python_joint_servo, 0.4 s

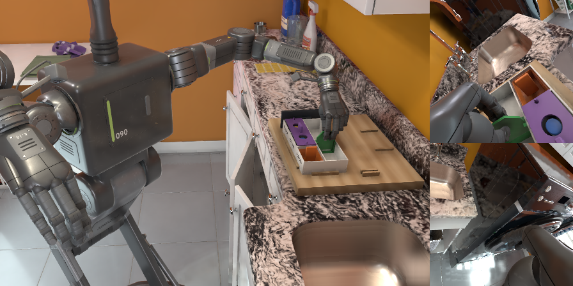R joints 14 111 19 118 -76 76 -146, 349 -361 1265, 0 0 -100, 100 0 0, 96, tips 15 -12 123, 21 106 124, 4 106 125, -13 107 122, -28 104 102. L joints 107 99 -111 90 126 -61 -64, 359 513 1011, 8 -9 -99, -72 68 -12, 1, tips 13 -37 123, 20 -52 124, 4 -53 124, -10 -40 66, -21 -39 59. Torso joints 354. Base. Camera 819 -566 1663, -55 65 -52, 76 65 0
right.servo_j([0.240, 1.933, 0.340, 2.064, -1.319, 1.333, -2.542])
right.gripper.move(0.096)
right.move_thumb(0.015, -0.012, 0.123)
right.move_index(0.021, 0.106, 0.124)
right.move_middle(0.004, 0.106, 0.125)
right.move_ring(-0.013, 0.107, 0.122)
right.move_little(-0.028, 0.104, 0.102)
left.servo_j([1.861, 1.723, -1.939, 1.574, 2.204, -1.062, -1.109])
left.gripper.move(0.001)
left.move_thumb(0.013, -0.037, 0.123)
left.move_index(0.020, -0.052, 0.124)
left.move_middle(0.004, -0.053, 0.124)
left.move_ring(-0.010, -0.040, 0.066)
left.move_little(-0.021, -0.039, 0.059)
torso.move(0.354)
base.move(0.000, 0.000, 0.000)

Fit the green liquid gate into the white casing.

right.servo_j([0.239, 1.934, 0.340, 2.064, -1.318, 1.332, -2.542])
left.servo_j([1.843, 1.716, -1.966, 1.567, 2.226, -1.026, -1.141])
left.move_thumb(0.012, -0.042, 0.121)
left.move_index(0.020, -0.050, 0.123)
left.move_middle(0.004, -0.051, 0.124)
left.move_little(-0.021, -0.039, 0.060)
